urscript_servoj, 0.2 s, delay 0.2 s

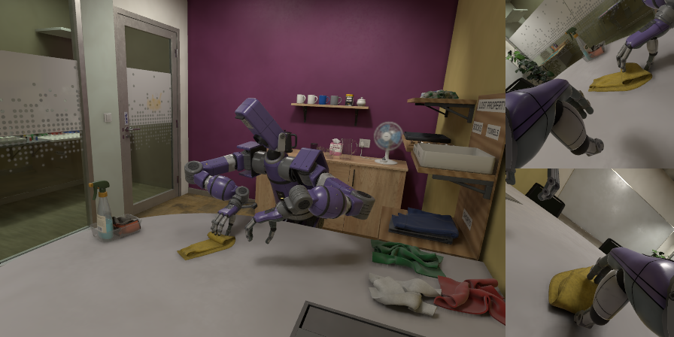R joints 118 28 -114 137 1 -93 106, 468 5 32, 46 11 -88, 86 20 47, 60, tips 15 11 124, 21 85 125, 4 86 125, -13 84 122. L joints 86 72 -41 107 105 -61 -32, 517 252 114, 10 -15 -98, -54 83 -18, 47, tips 15 -16 125, 21 -78 126, 4 -78 126, -12 -79 121. Torso joints 267. Base. Camera 1330 910 617, -74 -64 -22, -66 75 4
servoj([2.0554, 0.4969, -1.9845, 2.3843, 0.0141, -1.6229, 1.8475]) # right
rq_move(96) # right
set_thumb([0.015, 0.011, 0.124]) # right
set_index([0.021, 0.085, 0.125]) # right
set_middle([0.004, 0.086, 0.125]) # right
set_ring([-0.013, 0.084, 0.122]) # right
servoj([1.4956, 1.2636, -0.7166, 1.8615, 1.8394, -1.0690, -0.5633]) # left
rq_move(131) # left
set_thumb([0.015, -0.016, 0.125]) # left
set_index([0.021, -0.078, 0.126]) # left
set_middle([0.004, -0.078, 0.126]) # left
set_ring([-0.012, -0.079, 0.121]) # left
set_torso([0.267])
set_base([0.000, 0.000, 0.0000])

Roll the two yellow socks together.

servoj([2.0530, 0.4981, -1.9814, 2.3655, 0.0216, -1.6022, 1.8433]) # right
rq_move(216) # right
set_thumb([0.017, 0.046, 0.116]) # right
set_index([0.020, 0.064, 0.122]) # right
set_middle([0.004, 0.073, 0.123]) # right
set_ring([-0.013, 0.078, 0.122]) # right
servoj([1.4955, 1.2643, -0.7165, 1.8625, 1.8394, -1.0688, -0.5628]) # left
rq_move(132) # left
set_index([0.021, -0.077, 0.125]) # left
set_middle([0.004, -0.078, 0.125]) # left
